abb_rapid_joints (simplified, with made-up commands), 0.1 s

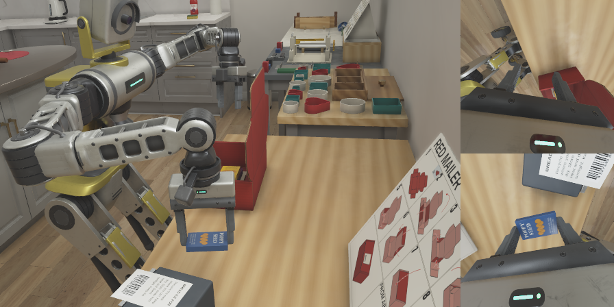R joints 88 72 -80 87 -91 98 -89, 443 -443 114, 0 0 -100, -97 -24 0, 74. L joints 111 75 -96 132 -70 86 -59, 310 229 151, 1 -21 -98, 89 -44 10, 64. Torso joints 328. Base. Camera 678 -1076 570, -25 88 -40, 97 25 -5
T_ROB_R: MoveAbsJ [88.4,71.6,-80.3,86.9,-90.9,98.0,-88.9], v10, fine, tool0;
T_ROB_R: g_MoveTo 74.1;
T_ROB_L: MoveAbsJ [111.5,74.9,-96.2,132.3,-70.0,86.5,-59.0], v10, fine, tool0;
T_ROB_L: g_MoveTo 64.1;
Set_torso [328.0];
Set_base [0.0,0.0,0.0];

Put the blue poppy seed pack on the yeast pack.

T_ROB_R: MoveAbsJ [88.5,73.3,-78.9,98.8,-88.9,99.5,-88.0], v500, fine, tool0;
T_ROB_R: g_MoveTo 69.8;
Set_base [0.0,0.1,0.0];
